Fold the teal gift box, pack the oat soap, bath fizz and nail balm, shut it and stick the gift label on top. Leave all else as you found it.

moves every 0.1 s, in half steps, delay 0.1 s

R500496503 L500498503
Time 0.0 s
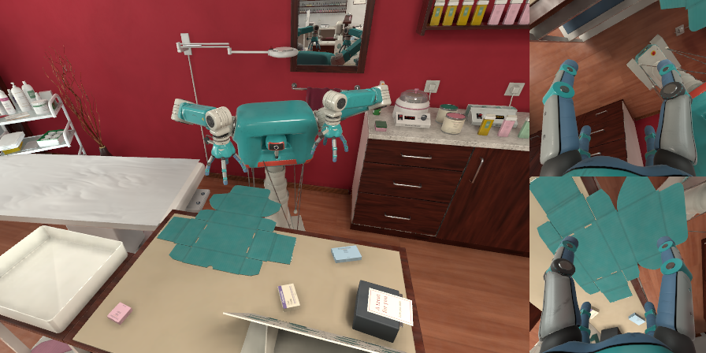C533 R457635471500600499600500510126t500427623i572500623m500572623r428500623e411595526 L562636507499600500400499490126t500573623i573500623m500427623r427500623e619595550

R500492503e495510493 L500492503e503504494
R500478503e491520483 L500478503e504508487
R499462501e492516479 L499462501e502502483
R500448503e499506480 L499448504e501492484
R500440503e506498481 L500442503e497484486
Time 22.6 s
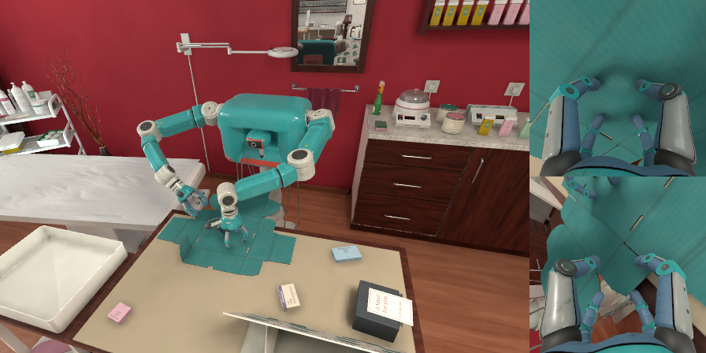C533 R422690481567569471437573527063t500460623i539500623m500537623r461500623e353632557 L461694441500600500403500525066t500539623i540500623m500460623r460500623e528627465

R514478497501500499500m500510501e500484492 Li496500500
R510466498500500494500
R507456498494500483500
R513452498489500476500m500499500
R521450495489500476500m500496500 Li497500500
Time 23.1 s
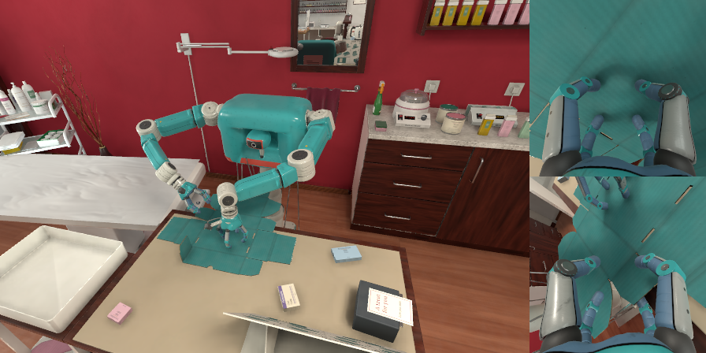C533 R425683481572562469443578524075t500460623i539500623m500549624r461500623e352631559 L461694441500600500403500525066t500539623i539500623m500460623r460500623e528627465

R535456492492500482500m500493500 Lr501500500
R546466488495500487500m500492499
R555480485m500491499 Li498500500
R559496484m500492499
R559510484502500504500m500493499
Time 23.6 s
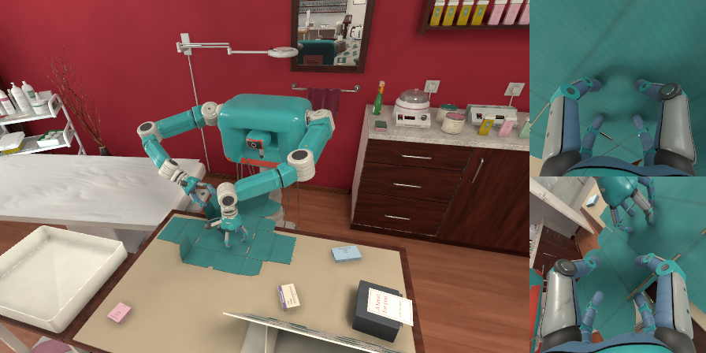C533 R438674477579551467453586520069t500460623i539500623m500542623r461500623e354633553 L461694441500600500403500525066t500539623i539500623m500460623r460500623e528627465

R555524485505500510500m500494499
R545532487505500513500m500496500
R532538492505500510500e522488455 Li499500500r502500501
R520534494503500506500e516496471
R510524495m500501501e509506487
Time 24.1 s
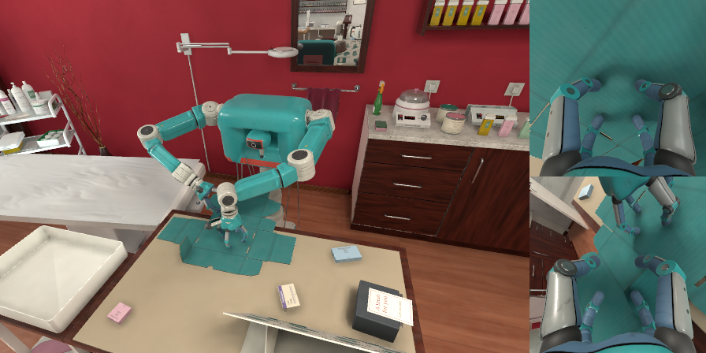C533 R449683474575559469446581523062t500460623i539500623m500536622r461500623e360631540 L461694441500600500403500525066t500539623i539500623m500460623r460500623e528627465

R504512498m500502501e504508496 Lm500501500
Rm500503501e500504500
R492488503m500504500
R479464505500500503500m500504500
R466452507502502504500m500504500
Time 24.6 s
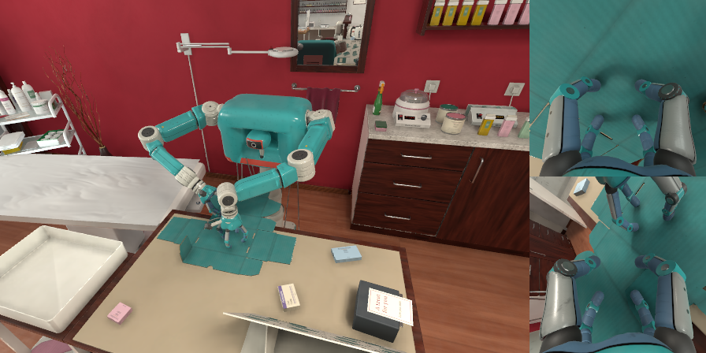C533 R447681475574560469445580523065t500460623i539500623m500538623r461500623e359629541 L461694441500600500403500525066t500539623i539500623m500460623r460500623e528627465

R458454510503500506500
R445462515505500510500
R434470518508498518500m500501500 Li499500501
R424478509504492522500m500499500 Lr502500501
R419486493495480526500m500499500
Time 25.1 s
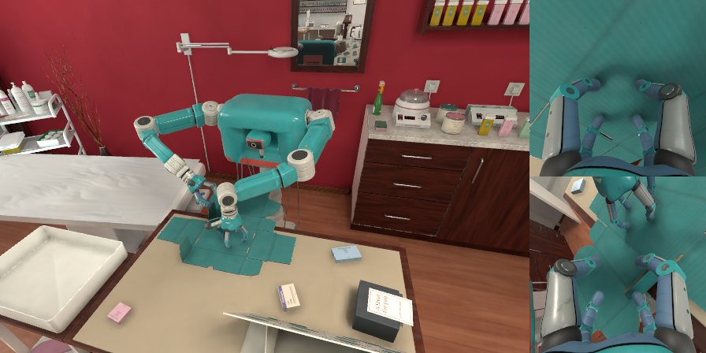C533 R432672478566570472435572525067t500460623i539500623m500540623r461500623e354619550 L461694441500600500403500525065t500539623i539500623m500461623r460500623e528627465

R418494476485466525500 Lm500499500
R415500459480454525500
R413504452477448525500
R413504452475448524500
R412504451474448525500
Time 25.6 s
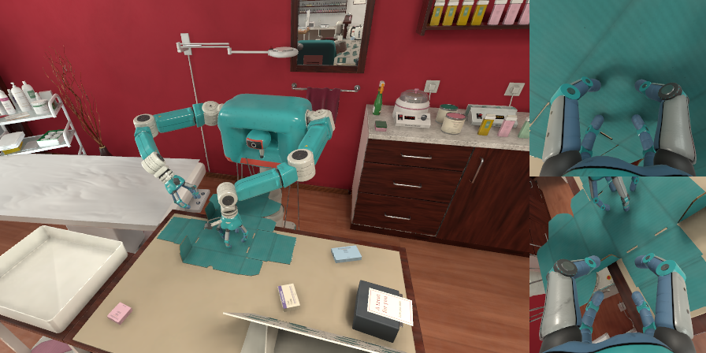C533 R408673469557580484418555483066t500460623i539500623m500540623r461500623e356621546 L461694441500600500403500525066t500539623i539500624m500460623r460500623e528627465

R413504452474448525500 Li500500499
R432522459481456529500
R456554471490468534500
R482570484497482533500e523508464 Lr501500500
R500566492502492524500
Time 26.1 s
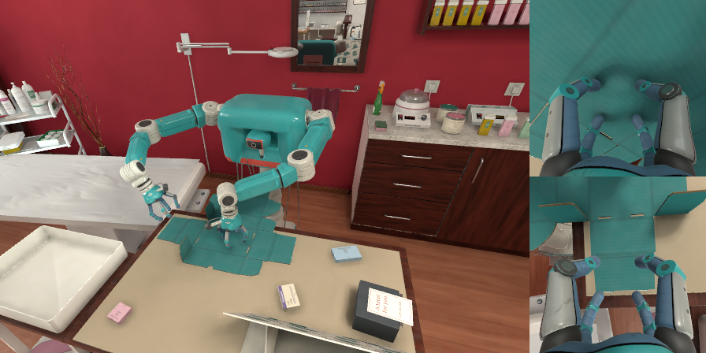C533 R393681461541591490419530449066t500460623i539500623m500540623r461500623e362623536 L461694441500600501403500526066t500539623i539500623m500460623r461500623e528627465

R507552495503500514500 Lm500501500
R507540498 Li500500501
R503522500
R503508500 Lm500501501r501500501
Li501500501
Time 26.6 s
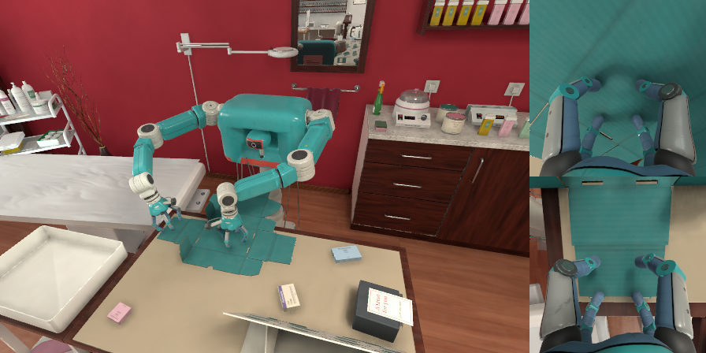C533 R394691459532594491417523449065t500460623i539500623m500539623r461500623e364626534 L461694441500600500403500525066t500539623i539500623m500460623r461500623e528627465

Rm500501501
hold
R496502502m500502501
R486494501
R476494502501498501500
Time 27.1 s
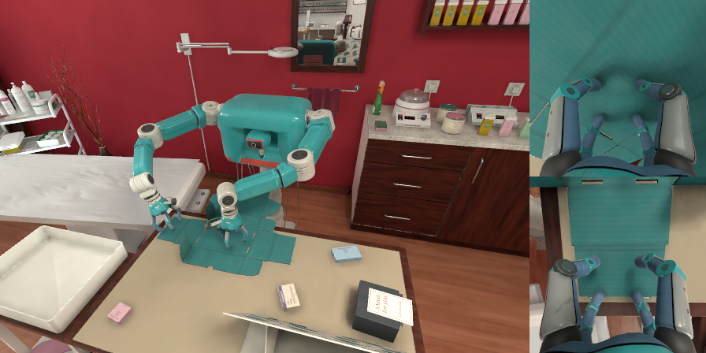C533 R393691460532594491417523449065t500460623i539500623m500538623r461500623e364626534 L461694441500600500403500525066t500539623i539500623m500460623r461500623e528627465

R475498504502498504500
R483502503502500504500
R496506502m500499500 Lr500500501
R507506498
R513502495
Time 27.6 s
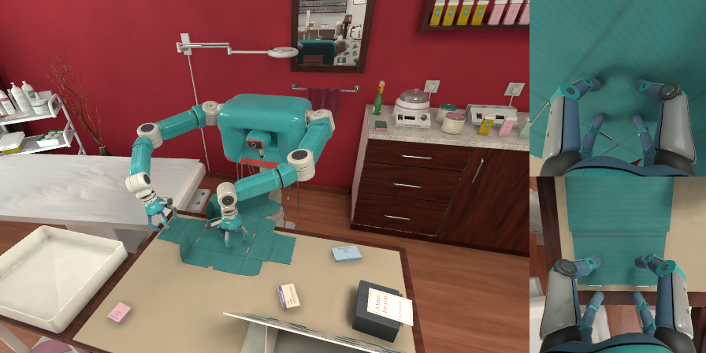C533 R389692460530595492417522449067t500460623i539500623m500540624r460500623e363626534 L461694441500600500403500525066t500539623i539500623m500460623r461500623e528627465

R515500495500500500500 Li502500500
R517500497
R510498498498500490500
R507496498493498475500
R504494498490500464500r502500500 Lm500500499
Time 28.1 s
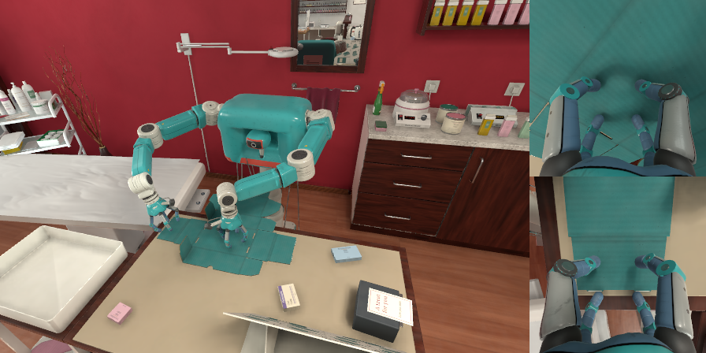C533 R391691460533594491418524449068t500460623i539500623m500541623r458500623e363627535 L461694441500600500403500525066t500539623i540500623m500460623r461500623e528627465

R501494499490500461500m500497499r503500500
R501496499491498459500 Lr499500500
R501496499490498458500m500496499r504500500
R501492499490500461500m500496500r505500500
R504488498490500464500m500495500 Li502500501m500500501
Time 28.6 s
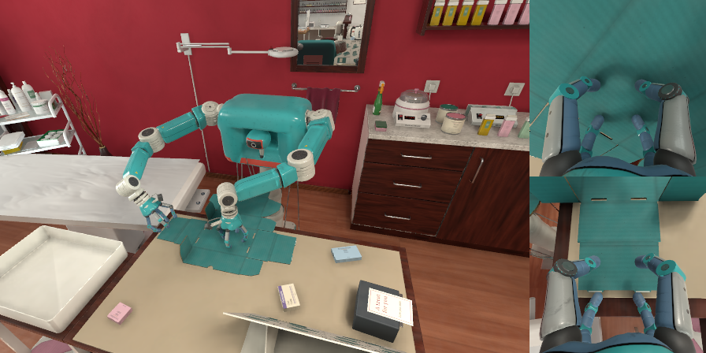C533 R389690460564575483431547445069t500460623i539500623m500542622r457500623e362635540 L461694441500600500403500525066t500539623i540500623m500461623r460500623e528627465

R504482498490500466500m500495501r506500500
R507476498492500468500m500494501r507500500 Lr500500501
R508472497492500468500
R511470497492498468500m500494500r508500500
R514470497490498469500m500493500
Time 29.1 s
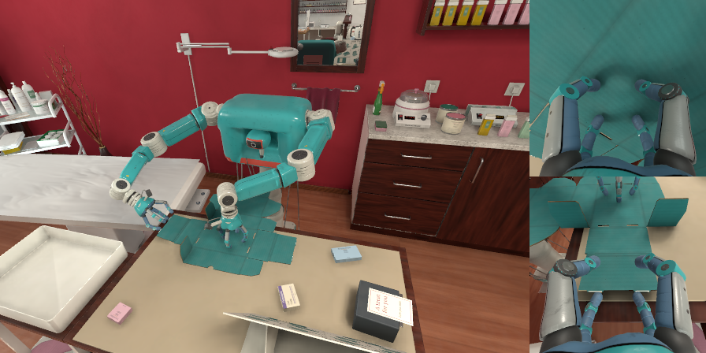C533 R388683461581554478445560442068t500460623i539500623m500542623r460500623e362641541 L461694441500600500403500525066t500539623i540500623m500460623r460500623e528627465

R515472495492498471500r506500499 Lr500500501
R520474494493498469500
R524476495493498472500
R530478495493498475500r497500500
R534482496496498478500r495500501
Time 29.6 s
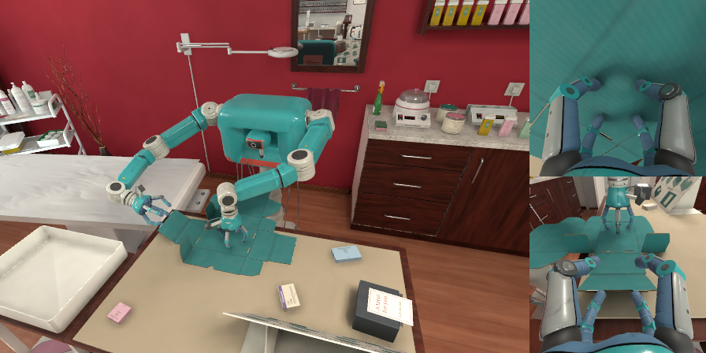C533 R390676459591534475458566437063t500460623i539500623m500537623r465500622e364645540 L461694441500600500403500525066t500539623i540500623m500460623r460500623e528627465

R528490496499498483500m500500501
R517496499m500502501r495500501 Lr500500501
Rm500503501r494500501
Rm500505501r493500501
R501498499r498500500
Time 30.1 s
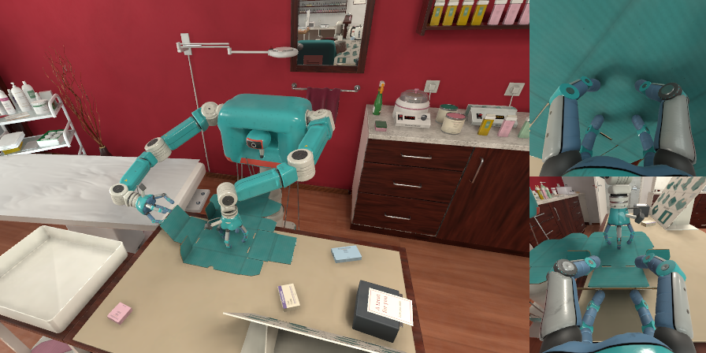C533 R395674459594525475465569436064t500460623i539500623m500537623r460500623e365647540 L461694441500600500403500525066t500539623i540500623m500460623r460500623e528627465

Rm500503500
Rm500502500r501500500
R500498497m500502500
Li501500501
hold
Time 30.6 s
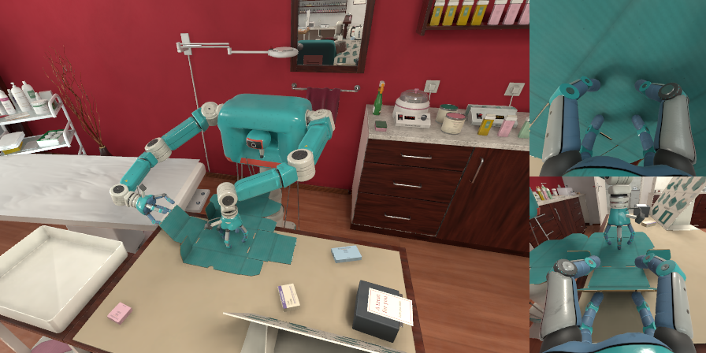C533 R395674459594525476465569436067t500460623i539500623m500540623r459500623e366647540 L461694441500600500403500525066t500539623i540500623m500460623r460500623e528627465

Rm500499500
Rm500499500
R508494497r502500500 Lm500500499
R536476490499500501500
R563458482502500504500e489480503
